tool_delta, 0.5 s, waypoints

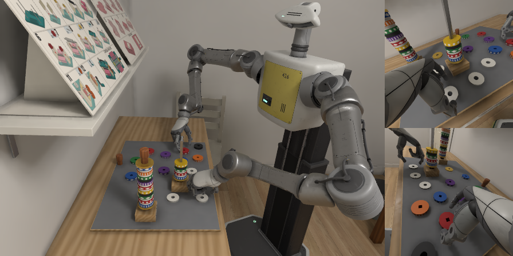R -6 667 1159, 29 94 -19, -64 4 -77, 41, tips 13 12 129, 16 90 131, 7 47 80, -11 44 71. L 71 665 814, 7 94 33, 100 -5 -7, 38, tips 13 -13 128, 16 -88 130, 7 -47 80, -11 -43 71. Base. Camera 1569, 2 44 90, 100 -5 0

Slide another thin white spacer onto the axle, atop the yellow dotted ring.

R500500500500500502501t499500500i500500500m500500500r500500499 L498501501500500500499t500500499i500499499m500500500r500500499 B500500500
